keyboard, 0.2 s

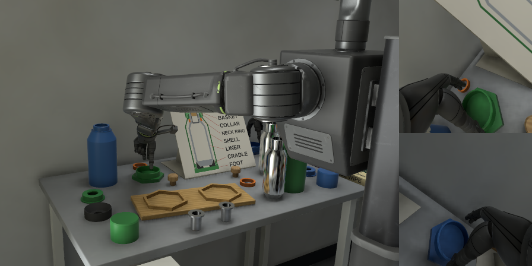R 240 443 1612, 0 100 0, -40 0 91, 81, tips 13 -11 103, 20 89 104, 5 90 105, -9 34 56, -18 32 50. L -156 443 1275, 0 100 0, 28 0 -96, 81, tips 13 11 103, 20 -89 104, 5 -90 105, -8 -34 56, -18 -32 50. Base. Camera 501, 1 26 97, 100 -3 0

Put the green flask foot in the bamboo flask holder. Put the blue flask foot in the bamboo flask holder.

R> a1 f11 s1 L> f11 s1
